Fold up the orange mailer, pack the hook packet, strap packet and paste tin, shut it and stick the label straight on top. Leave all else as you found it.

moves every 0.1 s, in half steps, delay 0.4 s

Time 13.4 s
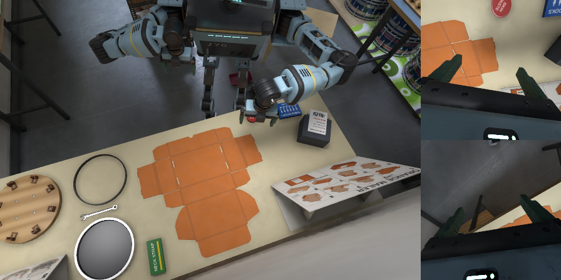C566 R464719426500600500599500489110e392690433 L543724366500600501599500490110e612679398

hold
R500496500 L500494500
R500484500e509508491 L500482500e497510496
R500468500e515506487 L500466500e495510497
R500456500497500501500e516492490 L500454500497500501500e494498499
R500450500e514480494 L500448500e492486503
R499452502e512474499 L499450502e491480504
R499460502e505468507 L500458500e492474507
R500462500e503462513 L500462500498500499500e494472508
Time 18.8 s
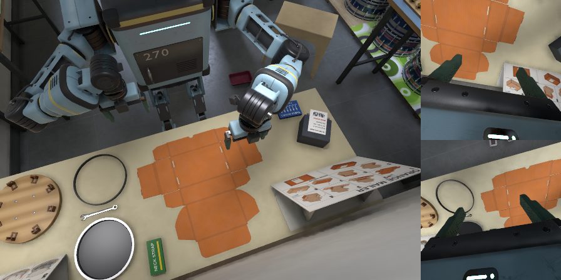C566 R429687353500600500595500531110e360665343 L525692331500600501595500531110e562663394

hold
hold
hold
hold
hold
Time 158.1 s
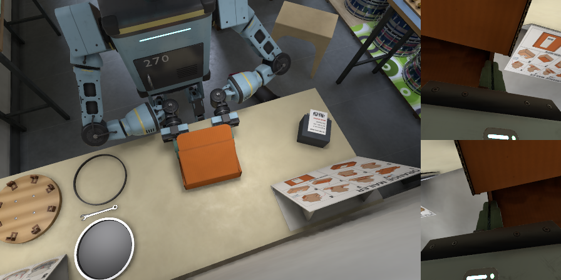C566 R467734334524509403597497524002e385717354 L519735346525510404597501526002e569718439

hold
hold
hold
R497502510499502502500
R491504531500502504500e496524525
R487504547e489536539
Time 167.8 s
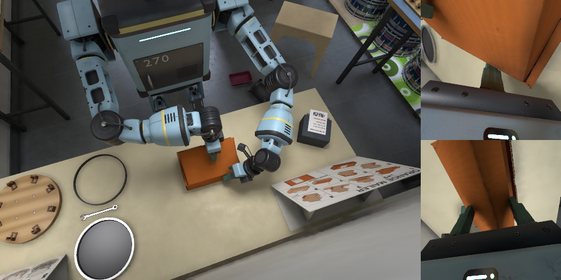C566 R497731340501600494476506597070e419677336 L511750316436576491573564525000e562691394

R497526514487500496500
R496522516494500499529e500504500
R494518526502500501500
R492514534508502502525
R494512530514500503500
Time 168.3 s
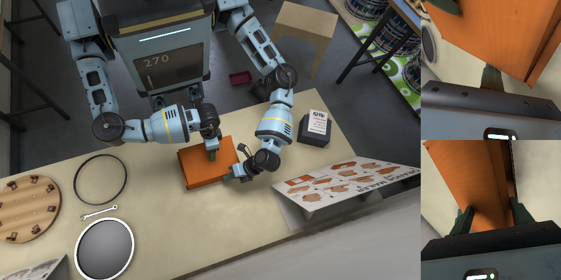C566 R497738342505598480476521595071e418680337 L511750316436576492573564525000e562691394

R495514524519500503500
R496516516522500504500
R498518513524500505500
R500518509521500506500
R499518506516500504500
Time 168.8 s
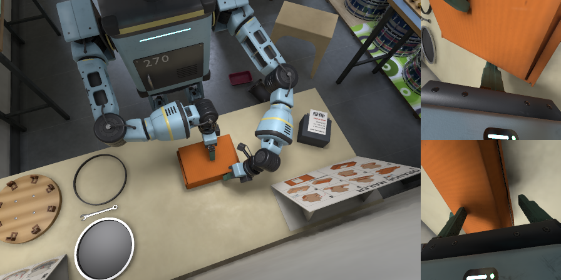C566 R495741349504599484476517596104e418682337 L511750317436576492573564525000e562691394

R499518506
R500514504
hold
hold
hold
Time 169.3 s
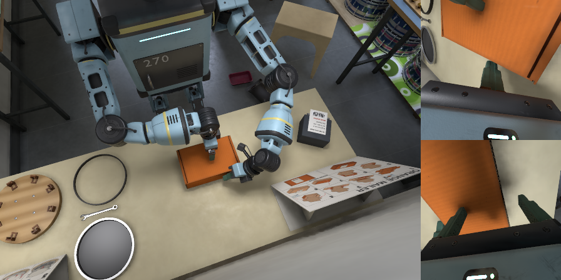C566 R495745350500600499476501597104e418685338 L511750317436576492573564525000e562691394

R496478503 L521496481501500498500
R489450495504504502460 L542488470502500496500
R467444468503522499460 L566474488503498490500
R440460445503542499460 L586468521503496486500
R425472431502550501460 L596464537504494484500e563462540
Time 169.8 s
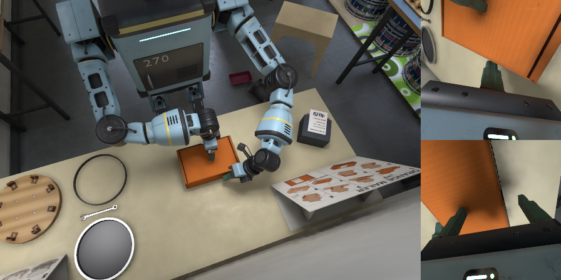C566 R495746350500600498476502597104e418684338 L511750316436576492573564525000e561691393

R425476431502550501460 L592464539503496481534e558460540
R424478428500550500471 L571472538496504478500e551464541
R424480428500550500500 L546484537485516472500
R429482436500546500500e436484495 L531488531468532457500
R442484446500538500500 L522490527454546444500
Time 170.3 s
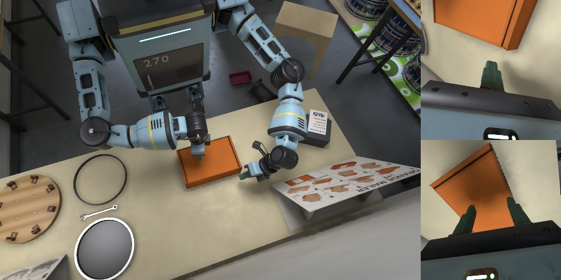C566 R482734338500600500506500600048e402680333 L532742318445583492579555529000e571682399

R466492470500522500500 L515492528448552438500
R489498490 L511492528446554437500
L506490528447554440500
R503500499500500500500 L503488526449552441500
L501488525451550442500
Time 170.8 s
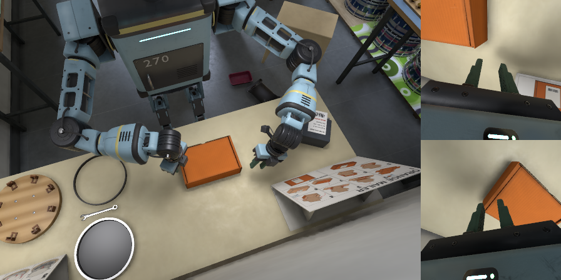C566 R464729321500600500545500589026e387677332 L542738327476595478597523494034e583674412

R500500500 L499486524450550444500
L500484522450548444500
L502484523452548445500
L503486521453546447500
L505486521455542451500
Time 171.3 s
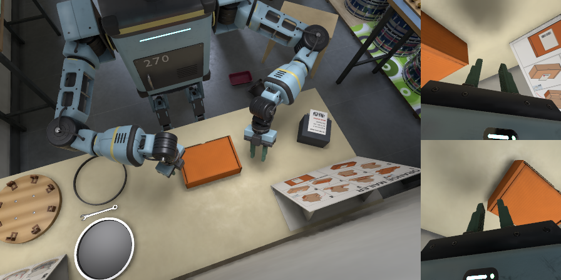C566 R463729320500600500547500589026e387677332 L544735334506579438578458453034e590675427

L505486521458540454500
L522488536468534466500
L548492555479526483500
L564494559489520495500
L566498551496516498500
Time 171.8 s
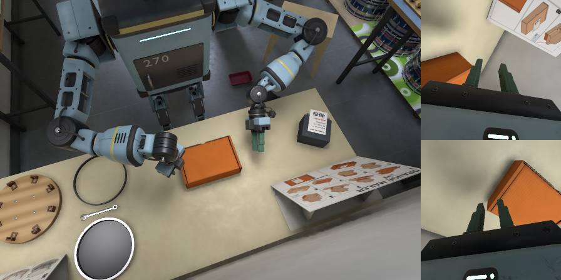C566 R463729321500600500546500589026e387677332 L544731340503542409525412460034e593679443

L564500541498514499500
L559500534497512501500
L554500531497510501500
L552498530498510499500
L551498532496510498500
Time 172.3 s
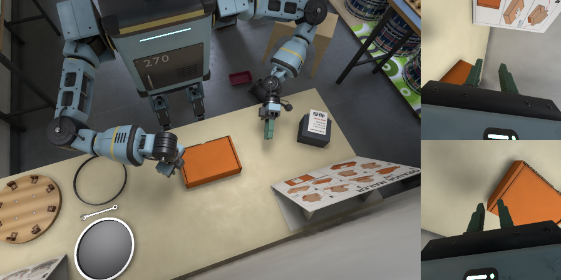C566 R464729321500600500546500589026e387677332 L558729354487530405507405469034e594671465

L551500532496510500500
L553500533497510501500
L556498535497512501500
L569498541497514501500
L582500550497516501500
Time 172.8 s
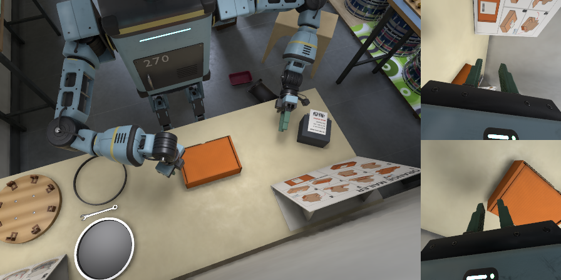C566 R463729321500600500546500589026e387677332 L573729362478528406503404471034e593664473

L588500557497518501500
L588500557496518500500
L588500557496518500500
L589500556496516500500
L586500552496516500500
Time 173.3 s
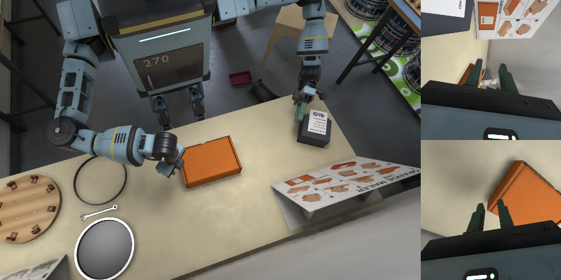C566 R463729321500600500546500589026e387677332 L591728374467525409500404474034e592661477

L582498550496516500500
L570498544497514501500
L555500534497510501500e502540452
L546500528496508500500e499542444
L536496518496506498500
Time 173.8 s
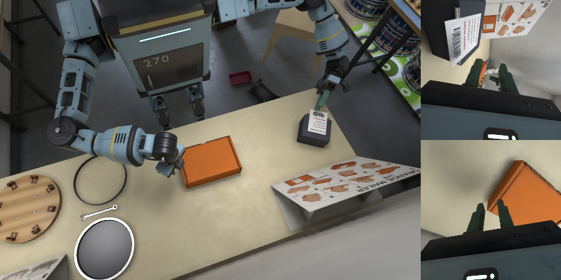C566 R463729321500600500546500589026e387677332 L615728389452521415496403478034e593668470

L516500508
hold
hold
hold
hold
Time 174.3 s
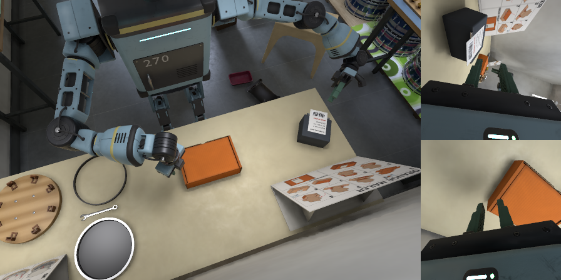C566 R464730321500600500546500589026e387677332 L627728398445520419494402480034e593678459

L501500498
hold
L501500498
hold
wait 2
L489522499
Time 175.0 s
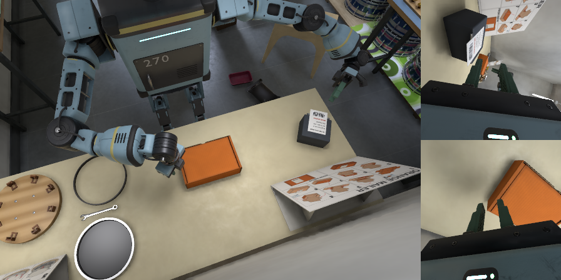C566 R463729321500600500546500589026e387677332 L628728398446520418494402480034e593678459

L480544499
L471562499
L472564497
L472548484
L478526469
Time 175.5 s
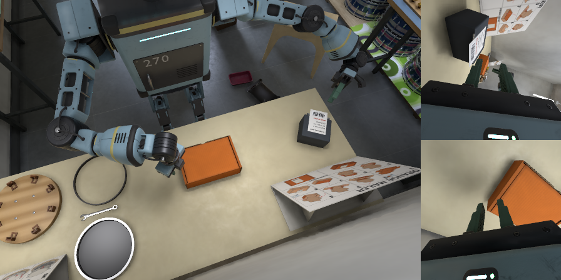C566 R463729321500600500546500589026e387677332 L625732397445520419494402480034e593680458

L481510462e502494483
L487504464e504490479
L494500477
hold
hold
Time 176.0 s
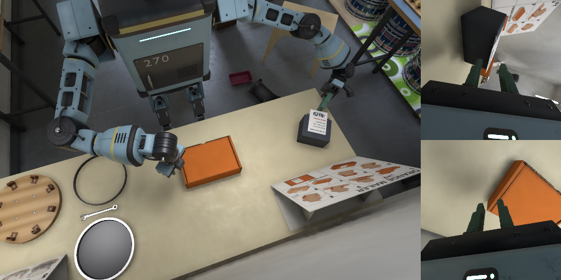C566 R463729321500600500546500589026e387677332 L619743392445520418494402480034e592684455

L501498503500500500466
hold
L500500500
hold
hold
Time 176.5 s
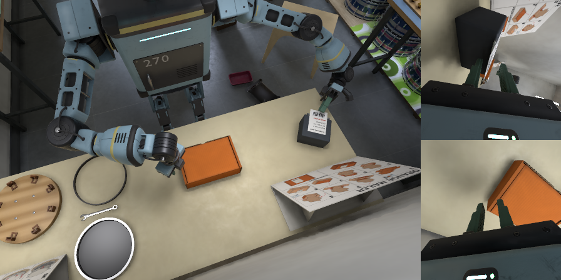C566 R464729321500600500546500589026e387677332 L618743389446520418494402480029e592683454

hold
hold
hold
L498486495
L497470492
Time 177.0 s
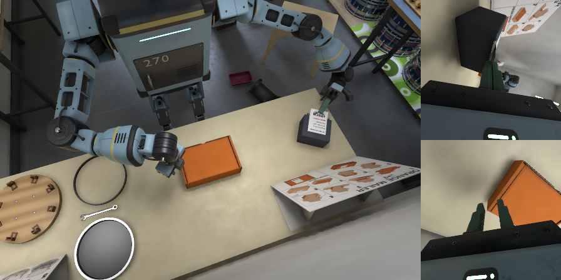C566 R463729321500600500546500589026e387677332 L618743389446520418494402480000e592683454

L498458490
L498454495
L501446503
L498444508
L473454500500496500500
L445468486500494500500
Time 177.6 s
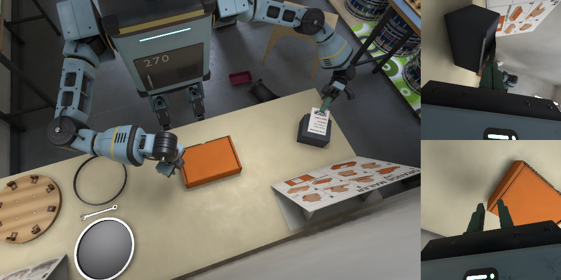C566 R463729321500600500546500589026e387677332 L618737388446520418495402480000e594676459

L425484476500492500500
L416494471500490500500
L412500470500488500500
L411502469500488500500
L411502469500490500500
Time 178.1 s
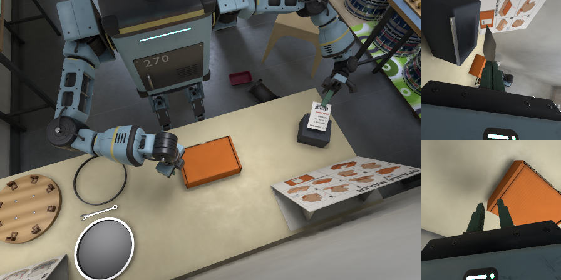C566 R463729321500600500546500589026e387677332 L610725386448520417495402480000e593665472

L411500469500490500500
L411500469500490500500
L411500469500490500500
L412502470500488500500
L413502468500488500500
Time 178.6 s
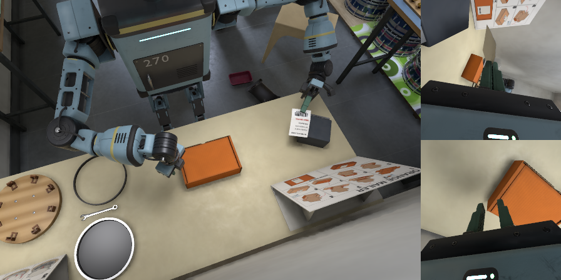C566 R463730321500600500546500589026e387677332 L586725378457520412497402479000e592661479

L415500469500490500500
L417498470498492499500
L420500473498490499500
L420502471500490500500
L419502470500490500500e507532436
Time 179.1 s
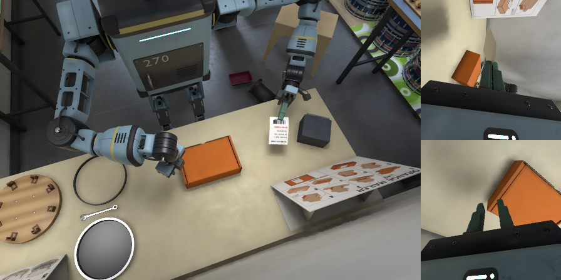C566 R463729321500600500546500589026e387677332 L562726369467520408499402479000e593664475

L415500469500488500500
L415500469500488500500
L414504470500488500500
L412502470500488500500
L412500470500488500500e471556394
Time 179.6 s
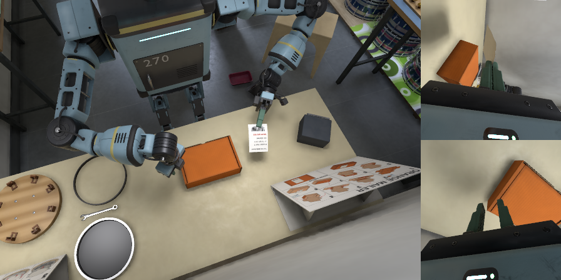C566 R463730321500600500546500589026e387677332 L540726361475519405501402480000e594673460

L413502468500488500500e459556390
L411500467500488500500e447560395
L411502469500488500500e435562402
L412500470500490500500e427560410
L414500470500490500500e420556418
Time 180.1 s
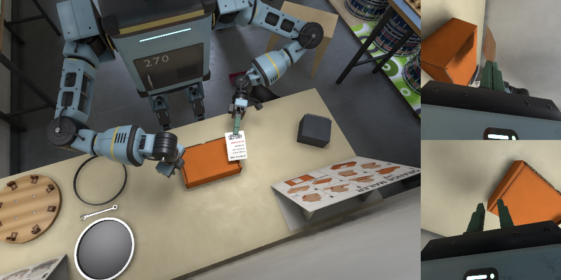C566 R464729321500600500546500589026e387677332 L517726352486519403504402480000e588688433

L416502471500488500500e414552426
L439498479500492500500
L471500490
hold
hold
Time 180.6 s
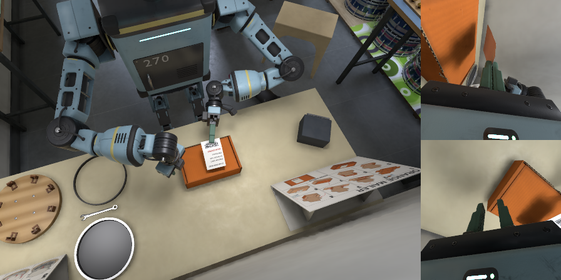C566 R463730321500600500546500589026e387677332 L493727344496520402505402480000e568703409

hold
hold
L506514496
R504500500500504500500 L514528494
R531504504500522500500 L511534496
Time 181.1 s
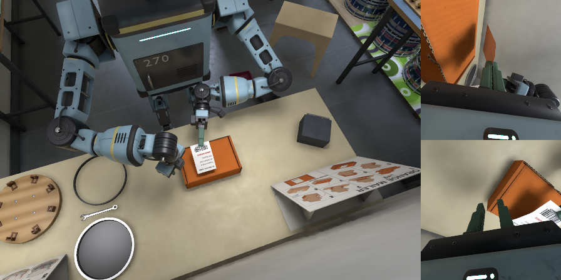C566 R464729321500600500546500589026e387677332 L487727342498520402506402480000e564705407

R563508509500544500500 L504530500
R582510510500558500500 L499528506
R589510509500564500500 L497528510e494512504
R590512512500566500500 L496528513e492510503
R586514512498564499500 L496524512
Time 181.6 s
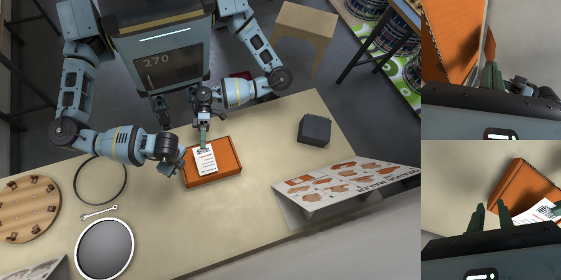C566 R468730321500600500556500583026e393678332 L489732341498520402506402480000e564707409

R565524508498548499500 L498518508
R540542504498530499500 L497518505
R517550502498514499500
R503550499
R498540499 L500500500
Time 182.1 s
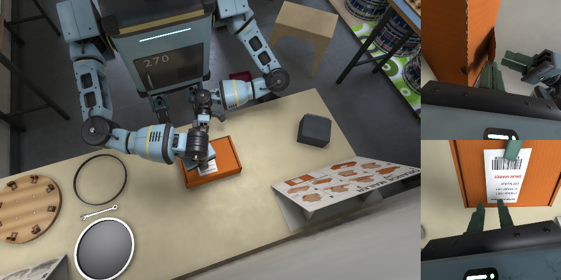C566 R491733324500600500592500539026e416681336 L489739344498519402506402480000e563709410

R500530500
R500516500
hold
hold
R498508499 L502498501500500500510
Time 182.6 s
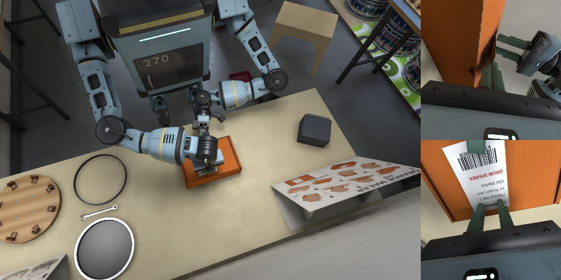C566 R494745325500600500595500530026e418686339 L488741344498520402506402480000e563710411

L502494501500500500514
L501494503
L498494508
L492492530
R500506500502500501500 L484494550502500501486
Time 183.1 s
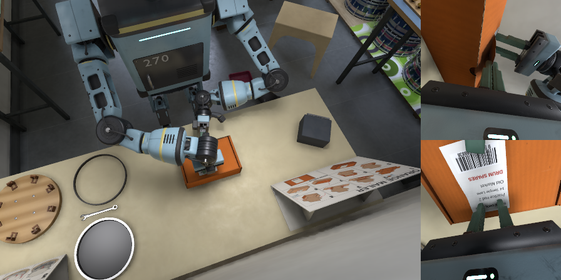C566 R494745325500600500595500530026e418687339 L488741344498520402506402480010e563710411

L482510554508498502500e490520511
L482532545513498504500e487518509
L482554522515500505500e485520508
L487566500515500505500e484518505
L495552484e490508497
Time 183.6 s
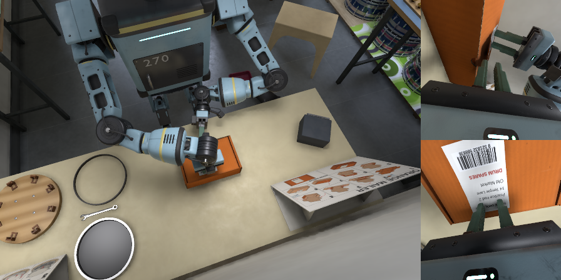C566 R494745325500600500595500530026e418687339 L486740352498521402506403479003e562713413

R499508502 L503526477504500502500
R496508509e493498496 L504510482
R491508522 L502504492
R488508537
R486510547
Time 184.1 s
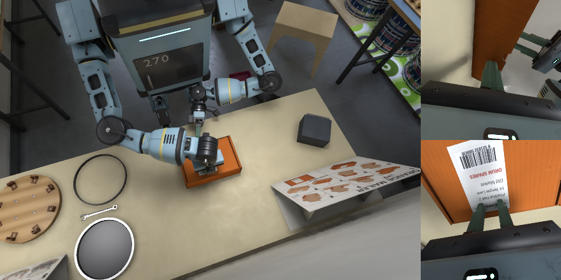C566 R494745325500600500595500530026e418687339 L483752354498532405510406468000e558716414

R483510552
R481512555
R482512558
R480512557 L503498495500500500500
R483512552
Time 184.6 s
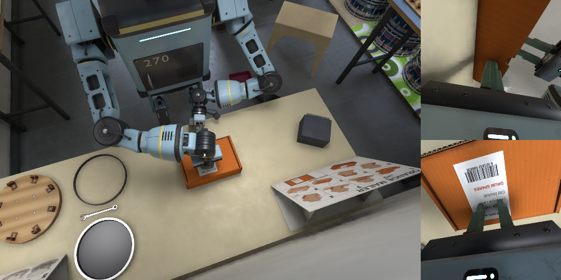C566 R492745332501600499596500529026e414688338 L483753353497532405510406468000e558716414

R484512546
R490512529
hold
hold
L501500498
